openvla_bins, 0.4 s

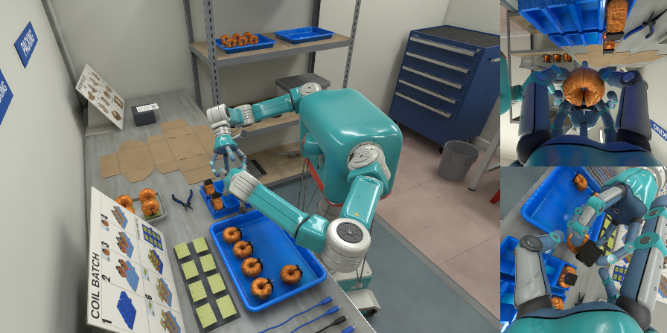R -67 16 1048, 22 94 -26, -96 16 -21, 76, tips 0 -44 123, 96 0 108, 0 45 123, -96 0 108. L -58 40 1034, -21 -7 97, -57 82 -6, 56, tips 0 36 123, 36 0 123, 0 -33 123, -33 0 123. Base. Camera 1604, -2 -81 -58

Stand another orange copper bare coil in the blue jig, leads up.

131 143 124 128 128 128 154 128 128 128 128 128 128 128 128 128 128 128 128 128 128 128 128 128 128 82 128 128 128 128 128 128 128 128 128 128 128 128 128 128 128
